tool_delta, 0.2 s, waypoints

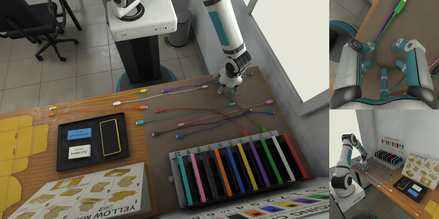R 306 753 455, 16 97 18, -10 20 -98, 67, tips 0 -41 147, 40 -13 147, 25 34 147, -24 34 146, -40 -13 147. Base. Camera 1599, -2 92 39, 100 2 0

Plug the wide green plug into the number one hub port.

R488505498500500500501t500501500i500500500m500499500r498501501l500500500
